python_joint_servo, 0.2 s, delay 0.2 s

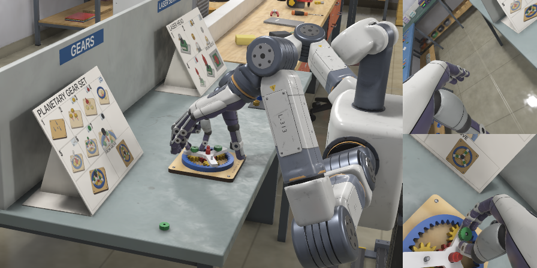R joints 124 52 -125 121 -113 57 -109, 531 -201 57, 0 -1 -100, 100 9 0, 25, tips 14 26 124, 23 67 125, 6 67 125, -10 40 65, -21 39 58. L joints 153 87 -88 107 100 -116 23, 322 457 339, 0 0 -100, -100 0 0, 96, tips 15 12 123, 21 -106 124, 4 -106 125, -13 -107 122, -28 -104 102. Torso joints 574. Camera 42 1581 828, 24 -90 -37, -96 -27 5
right.servo_j([2.164, 0.905, -2.190, 2.114, -1.964, 0.994, -1.899])
right.gripper.move(0.025)
right.move_thumb(0.014, 0.026, 0.124)
right.move_index(0.023, 0.067, 0.125)
right.move_middle(0.006, 0.067, 0.125)
right.move_ring(-0.010, 0.040, 0.065)
right.move_little(-0.021, 0.039, 0.058)
left.servo_j([2.667, 1.525, -1.540, 1.875, 1.748, -2.021, 0.393])
left.gripper.move(0.096)
left.move_thumb(0.015, 0.012, 0.123)
left.move_index(0.021, -0.106, 0.124)
left.move_middle(0.004, -0.106, 0.125)
left.move_ring(-0.013, -0.107, 0.122)
left.move_little(-0.028, -0.104, 0.102)
torso.move(0.574)

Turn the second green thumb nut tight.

right.servo_j([2.128, 1.004, -2.182, 2.022, -1.666, 0.738, -2.635])
right.gripper.move(0.026)
right.move_thumb(0.015, 0.027, 0.124)
right.move_middle(0.006, 0.066, 0.125)
right.move_ring(-0.010, 0.040, 0.066)
right.move_little(-0.021, 0.039, 0.059)
left.servo_j([2.668, 1.526, -1.540, 1.874, 1.747, -2.022, 0.392])
